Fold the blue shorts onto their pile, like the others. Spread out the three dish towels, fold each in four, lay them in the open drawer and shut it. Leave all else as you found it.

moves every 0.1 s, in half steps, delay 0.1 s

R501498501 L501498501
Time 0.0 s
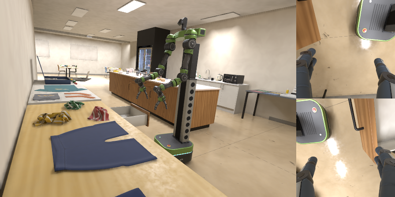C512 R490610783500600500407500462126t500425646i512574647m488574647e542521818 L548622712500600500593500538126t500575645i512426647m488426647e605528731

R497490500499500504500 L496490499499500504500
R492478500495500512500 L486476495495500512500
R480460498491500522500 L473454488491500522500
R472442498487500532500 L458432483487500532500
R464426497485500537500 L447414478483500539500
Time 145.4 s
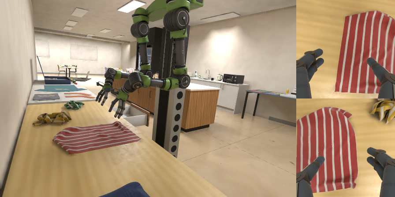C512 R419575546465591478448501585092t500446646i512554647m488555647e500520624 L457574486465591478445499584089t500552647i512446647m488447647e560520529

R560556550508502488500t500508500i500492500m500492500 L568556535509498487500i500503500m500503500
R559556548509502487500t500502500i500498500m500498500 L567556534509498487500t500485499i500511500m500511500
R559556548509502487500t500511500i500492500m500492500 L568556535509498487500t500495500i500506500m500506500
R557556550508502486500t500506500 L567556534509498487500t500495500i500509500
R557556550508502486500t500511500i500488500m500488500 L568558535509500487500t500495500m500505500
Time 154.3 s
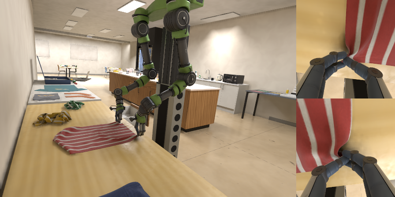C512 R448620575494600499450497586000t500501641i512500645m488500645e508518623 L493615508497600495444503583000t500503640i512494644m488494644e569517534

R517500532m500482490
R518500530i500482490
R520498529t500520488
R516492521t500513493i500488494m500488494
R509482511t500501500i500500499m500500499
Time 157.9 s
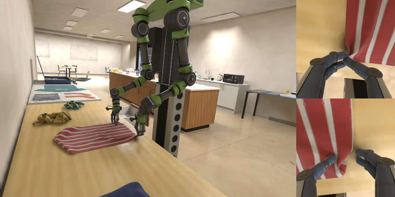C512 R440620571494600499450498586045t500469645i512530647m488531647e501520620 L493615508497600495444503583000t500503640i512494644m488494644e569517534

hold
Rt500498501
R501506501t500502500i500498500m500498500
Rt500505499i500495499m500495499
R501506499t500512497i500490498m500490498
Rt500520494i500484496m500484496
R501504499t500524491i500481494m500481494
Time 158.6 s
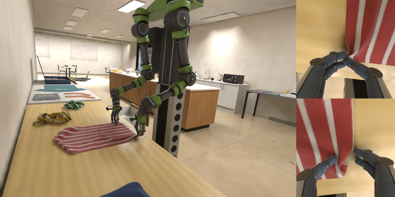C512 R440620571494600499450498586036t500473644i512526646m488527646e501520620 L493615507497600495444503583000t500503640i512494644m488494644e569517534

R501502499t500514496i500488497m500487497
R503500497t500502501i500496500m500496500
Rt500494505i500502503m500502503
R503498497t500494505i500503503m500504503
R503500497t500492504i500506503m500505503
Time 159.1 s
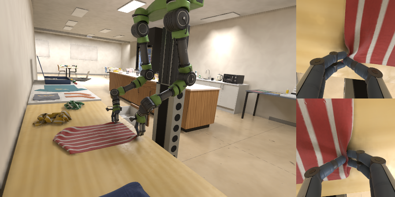C512 R441621570494600500450497586004t500491640i512511643m488512643e500520621 L493615508497600495444503583000t500503640i512494644m488494644e569517534

R503500497t500491504i500506502m500506503
R503502497t500491503i500506501m500506502
R503504497t500493504i500502501m500504502
Rt500493503
R503506497t500497502i500499500m500500501
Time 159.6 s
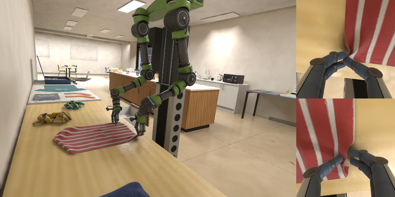C512 R441620569494600499450497586015t500485644i512518647m488517646e500520621 L493615508497600495444503583000t500503640i512494644m488494644e568517534

R503506497t500504499i500494498m500494498
Rt500510496i500489496m500489496
R503506497t500517492i500484494m500483494
R503504497t500516492i500485494m500485494
Rt500516491i500486494m500486494
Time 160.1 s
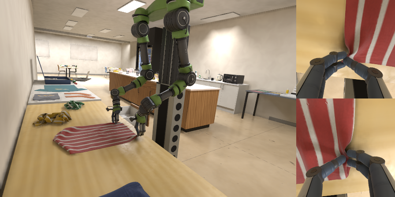C512 R441621569494600500450497586000t500495640i512508643m488507643e500521621 L493615507497600495444503583000t500503640i512494644m488494644e569517534

R503500497t500515492i500486494m500486494
R503500497t500515492
hold
Rt500515492m500486494
Ri500486494
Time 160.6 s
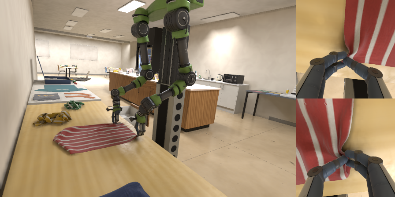C512 R442621568494600500450497586000t500496640i512507643m488506643e500520621 L493615508497600495444503583000t500503640i512494644m488494644e569517534

hold
Rt500516492
Rt500516491
Rm500486493
Rt500516491i500485493m500485493
hold
R500492500499502501500 L499490499499500501500
R497472500497502503500 L497472494499498504500
R491444498495504506500t500517491 L491446489498496509500
R487412496490508507500 L486418482496492513500
R484394494488508513500i500485493 L479398478494492516500
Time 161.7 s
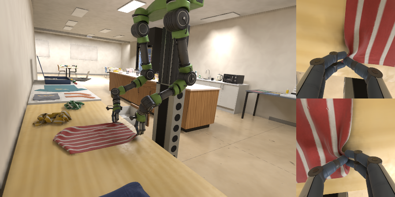C512 R441617568493600498451498587000t500496641i512507644m488506644e501520622 L492612507496600494443502582000t500503640i512494644m488494644e570516536

R480388490487506518500t500517490m500484492 L472388474489492517500
R474392487487504520500 L465384473487496520500
R471396484487502520500 L459386471485498522500
R471400481488502522500 L455386469484500521500
R469400480488500522500 L453386468484500521500
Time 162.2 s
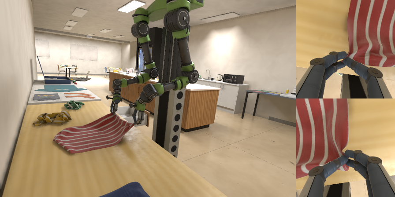C512 R437597566482598491454500589000t500496641i512507644m488506644e510516627 L486591502484598488440500580000t500503640i512494644m488494644e575513541

R469402480487500523500 L452386470484500521500
R468400479487500523500i500484493 L452386470484500521500
R469402480488500525500 L452388470484500521500
R469402480488500525500 L452388470484500521500
R465402479487500523500 L449390467484500521500
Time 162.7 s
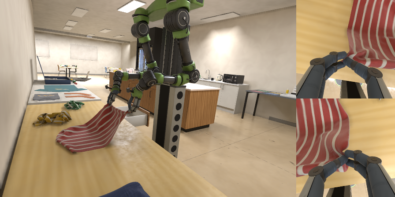C512 R429575561465592482454500589000t500496641i512506644m488506644e515514630 L476566495469592477440500580000t500503640i512494644m488494644e576512540

R459404473488500522500 L446392464485500519500
R450404468489500517500i500485492 L439396460487500518500
R439406460492500514500 L433402458489500515500
R432408456495500512500 L429406454492500512500
R427410452495500512500 L426408451493500510500
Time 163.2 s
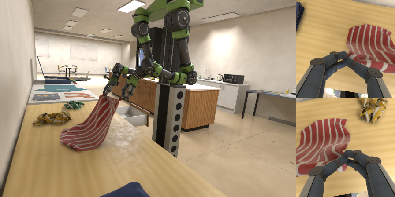C512 R420556555454585476454500589000t500496641i512506644m488506645e510516628 L464545488458585469440500580000t500503640i512494644m488494644e567517534

R427410452496500510500 L424408450492500509500
R427408452493500510500 L426410451493500507500
R429408454493500510500 L424410452492500509500
R427408455493500510500 L427408452493500510500
R427408455496500510500 L427408452493500510500
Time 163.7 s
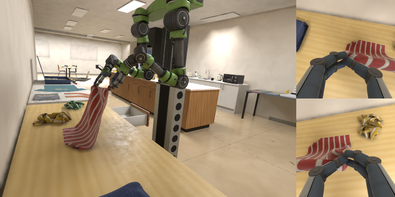C512 R405539546448581473454500589000t500496641i512506644m488506645e494522618 L449528478454581465440500580000t500503640i512495644m488494644e548523522

R427408455496500510500 L427408452493500510500
R429408454495500512500 L427408452492500509500
R429408454493500510500 L426408454492498509500
R427412452493500510500 L424410452493500507500
R423416451496500507500 L421416450496500507500
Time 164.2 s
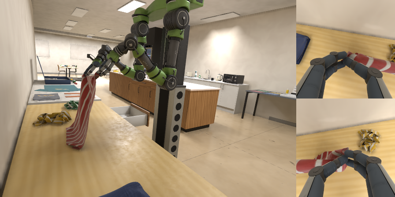C512 R392523538443577471454500589000t500496641i512506644m488506645e478524609 L435512469449577461440500580000t500503640i512495644m488494644e531523512

R418426447497500506500t500517490 L417426446496500504500
R411436443 L410436442
R407444439 L407444439
R402448438 L404448439
R402448438 L402448438
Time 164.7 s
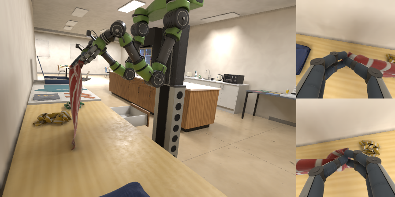C512 R375509527441575470454500589000t500496641i512506644m488506645e457520596 L418498458447575460439500580000t500503640i512495644m488494644e509517498

R402448438 L402448438
R402452438 L404452436
R401458436 L404458436
R399470435500500500500 L399470435501500501500
R398480434 L398482434
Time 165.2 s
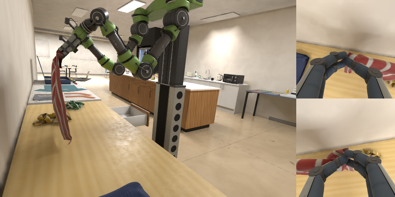C512 R355500515441575470454500589000t500496641i512506644m488506645e438511584 L398489446447575460439500580000t500503640i512495644m488494644e491506487

R398490434501500499500 L397490432501500499500
R397494432501500499500 L397496432501500499500
R405496438501500499500 L405496438501500499500
R420498448500500497500 L421498450501500499500
R445498466 L446498464
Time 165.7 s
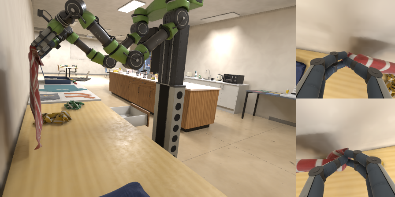C512 R332498500442576471454500589000t500496641i512506644m488506645e420494573 L375487431449576461439500580000t500503640i512495644m488494644e476489477

R471498481 L471496481
L490496493
hold
hold
hold
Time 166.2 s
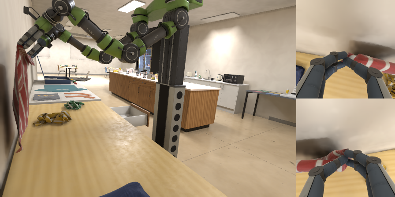C512 R326498497443577470454500589000t500496641i512506644m488506645e418491571 L369487428449577461439500580000t500503640i512495644m488494644e474485476

R501498501
hold
hold
R503496503
L506496503
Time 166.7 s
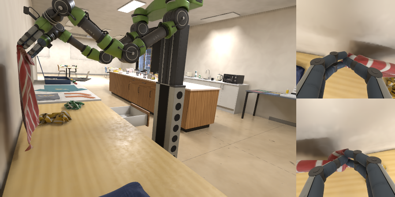C512 R326498497443576470454500589000t500496641i512506644m488506645e418490571 L369487428449577461439500580000t500503640i512495644m488494644e474485476

R504496504
hold
hold
hold
hold
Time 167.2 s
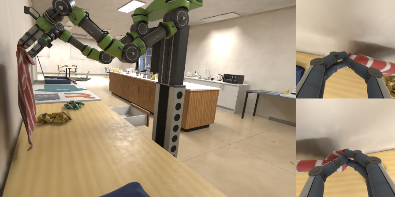C512 R326497497443576470454500589000t500496641i512506644m488506645e418490571 L369486428449577461439500580000t500503640i512495644m488494644e474485476

hold
L503498503
hold
hold
hold
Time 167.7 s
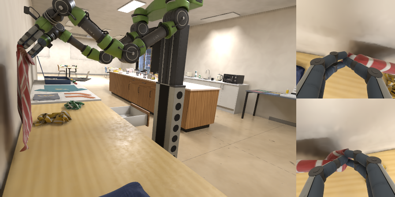C512 R326497497443576470454500589000t500496641i512506644m488506645e418491571 L369487428449577461439500580000t500503640i512495644m488494644e474485476

hold
hold
hold
hold
hold
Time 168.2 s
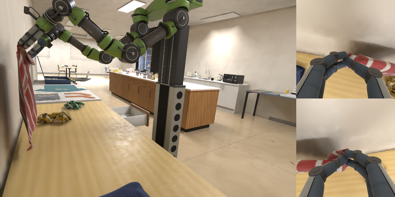C512 R326497497443576470454500589000t500496641i512506644m488506645e418491571 L369487428449577461439500580000t500503640i512495644m488494644e474485476

hold
hold
hold
hold
hold
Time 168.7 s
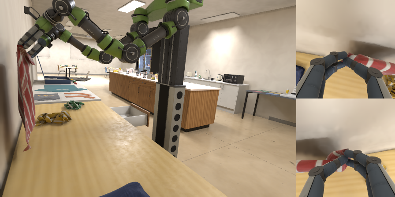C512 R326497497443576470454500589000t500496641i512506644m488506645e418491571 L369487428449577461439500580000t500503640i512495644m488494644e474485476

hold
hold
hold
hold
hold
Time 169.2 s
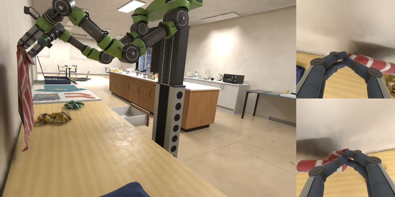C512 R326497497443576470454500589000t500496641i512506644m488506645e418491571 L369487428449577461439500580000t500503640i512495644m488494644e474485476

hold
hold
hold
hold
hold
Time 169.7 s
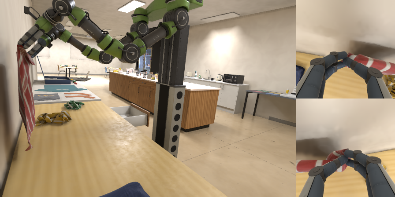C512 R326497497443576470454500589000t500496641i512506644m488506645e418491571 L369487428449577461439500580000t500503640i512495644m488494644e474485476

hold
hold
hold
hold
hold
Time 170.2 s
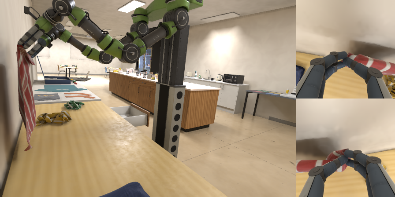C512 R326497497443576470454500589000t500496641i512506644m488506645e418491571 L369487428449577461439500580000t500503640i512495644m488494644e474485476

hold
hold
hold
hold
R506508503 L506508503
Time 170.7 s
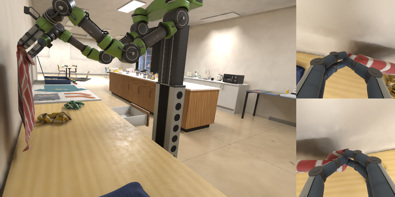C512 R326497497443576470454500589000t500496641i512506644m488506645e418491571 L369487428449577461439500580000t500503640i512495644m488494644e474485476

R510522507 L510522507
R517540511 L517540511
R526552519 L528554517
R550556535 L551556533
R574552549 L576552548
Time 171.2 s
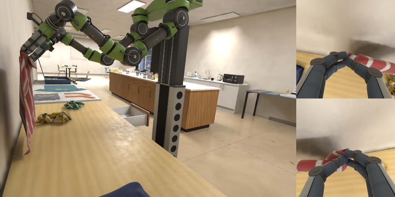C512 R329504498443576470454500589000t500496641i512506644m488506645e420494573 L372493429449577461439500580000t500503640i512495644m488494644e476489477

R593546561 L593546561
R602542566 L603542568
R605546566501500499500 L603544568
R601552565 L601552565501500499500
R592564560503500497500 L592566560503500497500
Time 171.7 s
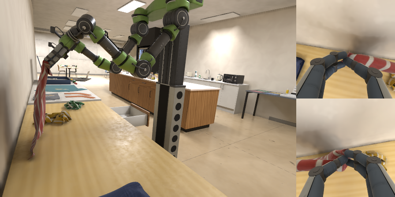C512 R347513510443576470454501589000t500496641i512506644m488506645e435508582 L390502441448576461439500580000t500503640i512495644m488494644e490505486

R583576554504500496500 L584578553504500496500
R579586550 L579586550504500496500
R577590549503500494500 L577590549504500493500
R579592550503500494500 L577590549
R579590550503500494500 L579590550504500493500
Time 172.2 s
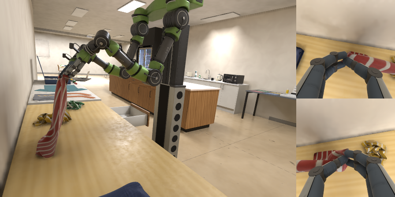C512 R364531521445579472454500589000t500496641i512506644m488506645e455520595 L407520452451579463439500580000t500503640i512495644m488494644e510518499

R579592550504500493500 L579590550
R577590549 L576590550505500494500
R577592549504500493500 L577592549
R574592549 L577592549504500496500
R576592550503500494500 L577592549504500496500
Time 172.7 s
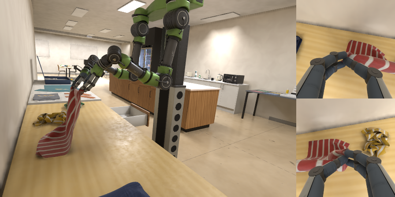C512 R378547529448581473454500589000t500496641i512506644m488506645e469523603 L421536460453581465440500580000t500503640i512495644m488494644e524522507

R576592550503500494500 L577592549504500496500
R577590549503500494500 L577590549504500496500
R577590549503500494500 L579592550505500494500
R577592549504500496500 L576592550504500493500
R577590549504500493500 L576592550504500493500
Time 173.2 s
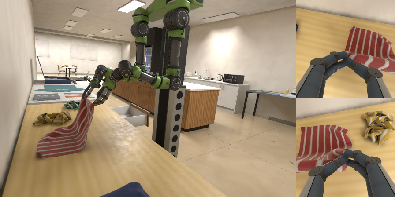C512 R394567540452584475454500589000t500496641i512506644m488506645e487523614 L437556471457584467440500580000t500503640i512495644m488494644e545523520

R573586548505500491500 L574588549505500491500
R568580544507500487500 L573582548508500491500
R564576543508500486500 L571580546511500488500
R564574540508500486500 L571580546511500488500
R564574540508500486500 L573580545511500485500
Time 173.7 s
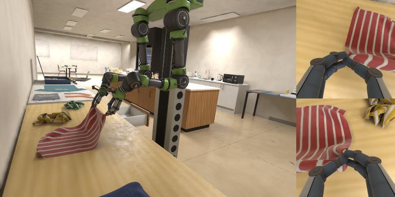C512 R406582547457588478454500589000t500496641i512506644m488506645e495522619 L450572479462588471440500580000t500503640i512495644m488494644e555522526

R564574540508500486500 L573580545509500487500
R563574541508500486500 L571578546511500485500
R564574543508500486500 L571578546511500485500
R563574541508500486500 L570578545511500485500
R563572541508500486500 L570578545509500487500
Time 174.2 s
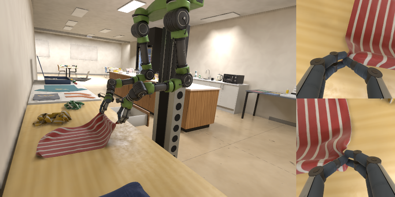C512 R419597555466592483454500589000t500496641i512506644m488506644e500520622 L464587488470593477440500580000t500502640i512494644m488495644e562519531

R557560536508500486500 L565572541509500487500i500516492
R550548532508500486500 L563562541511500488500
R544534529508500486500 L557552536511500488500
R541528527508500486500 L554548536511500488500t500484491
R539524525508500486500 L552546535509500487500
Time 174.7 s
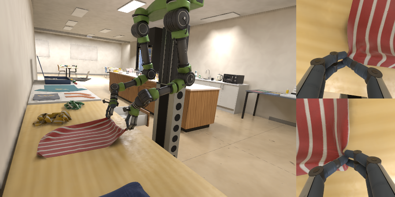C512 R430608562476596488454500589000t500496641i512506644m488506644e504519623 L478602497479597485440500580000t500502640i512495644m488495644e567517536

R538522524508500486500 L552544535508500488500
R536520522507500487500 L554542533508500488500
R534520523507500487500 L552542532508500488500
R531518520505500488500 L545536528508500488500
R523514516505500491500 L535530524
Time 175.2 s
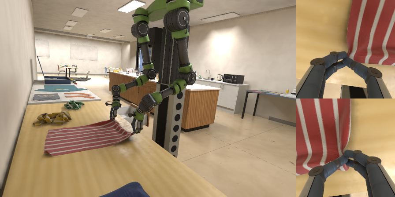C512 R438612567485599492454500589000t500496641i512506644m488506644e505519623 L488610503487599490440500580000t500502640i512494645m488495644e570516537

R515508511 L522518515504500496500
hold
hold
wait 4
R501502499 L500500500
L499500499
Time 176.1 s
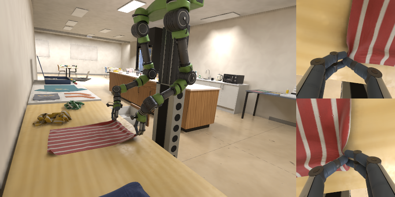C512 R439613568487599494454500589000t500496641i512506644m488506644e506519624 L491612505489599492440500580000t500502640i512494645m488495644e570515538

hold
hold
L500500500
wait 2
R500504503 L503506503
R502510504 L507514504
R502518507 L512524505
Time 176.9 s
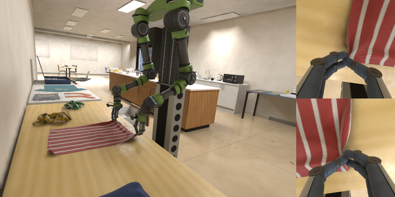C512 R439614568487599494454500589000t500496641i512506644m488506644e506519624 L491613505489599492440500580000t500502640i512494645m488495644e570515538

R503522508 L516530506
R503518508t500511494i500490495m500489495 L514524502t500490495i500511494m500510495
R502510507t500498501i500501500m500501500 Lt500503502i500499500m500499500
R500504506t500487504i500510502m500510502 L506504497t500515505i500490502m500489502
R499500504t500487504m500510502 L504500496m500490502
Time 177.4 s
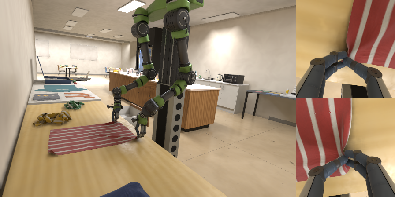C512 R440617569487599494454500589000t500495641i512508645m488507645e505519623 L493617505489599492440500580000t500503641i512493645m488493645e569516539

R497500503t500482504i500514502m500515502 L504500496t500519504i500485501m500485502
R496496504t500493502i500506501m500506501 L504498496t500507501i500494500m500495501
R495484506t500491500i500509500m500509500 L504484493t500509500i500491500m500491500
R493466510t500497500i500504500m500503500 L504468487t500503500i500496500m500496500
R492448514t500493500i500507500m500507500 L505448483t500507500i500493500m500493500
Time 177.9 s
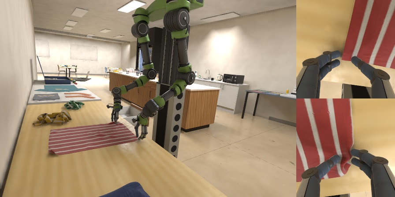C512 R439617570487599494454500589025t500478646i512520647m488520647e506519622 L494617504489599492440500580025t500522646i512480646m488480647e568516540

R491436513t500497500i500504500m500504500 L502436480t500504500i500496500m500496500
R485426502497498506500t500492500i500508500m500508500 L488426478496500504500t500508500i500492500m500492500
R477422487493498510500t500497500i500503500m500503500 L466420475492502509500t500503500i500496500m500496500
R471418473491496516500t500491500i500509500m500509500 L448418474489504515500t500508500i500491500m500491500
R467416462489496517500t500497500i500503500m500504500 L436416472488504516500t500503500i500496500m500496500
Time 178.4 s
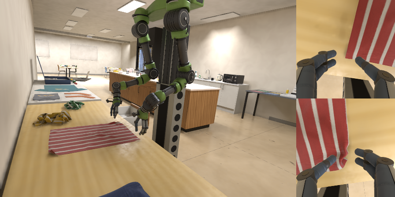C512 R437605571485599492454500589043t500469646i512529647m488529647e510517622 L493605501487599490440500580043t500531646i512470647m488471647e569514544

R466416458490496520500t500490500i500510500m500510500 L431416472488504519500t500510500i500490500m500490500
R464416456488496522500t500497500i500503500m500503500 L429416471487504520500t500504500i500497500m500497500
R464416456488496522500t500490500i500510500m500510500 L428416472485504522500t500510500i500490500m500490500
R464416456487496520500t500497500i500504500m500504500 L429416471484504521500t500503500i500496500m500496500
R463418455488496519500t500490500i500511500m500511500 L429418471485504519500t500510500i500489500m500489500
